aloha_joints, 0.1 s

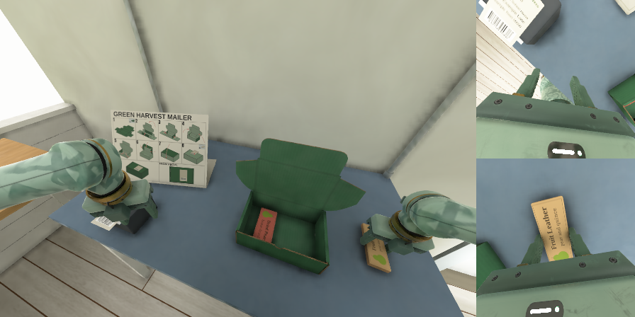R joints 61 85 -73 121 91 -81 88, 393 -411 25, 12 -4 -99, -40 -92 -1, 49. L joints 86 62 -73 133 119 -118 123, 413 256 146, 13 4 -99, 25 -97 0, 60. Torso joints 259. Base. Head 0 39. Camera 186 -1 524, 78 0 -63, 0 -100 0
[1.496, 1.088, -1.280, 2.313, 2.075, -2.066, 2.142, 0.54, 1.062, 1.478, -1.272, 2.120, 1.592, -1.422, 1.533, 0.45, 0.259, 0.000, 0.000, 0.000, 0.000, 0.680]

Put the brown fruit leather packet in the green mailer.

[1.495, 1.087, -1.280, 2.312, 2.074, -2.066, 2.141, 0.54, 1.133, 1.523, -1.203, 2.224, 1.773, -1.593, 1.608, 0.35, 0.259, 0.000, 0.000, 0.000, 0.002, 0.680]
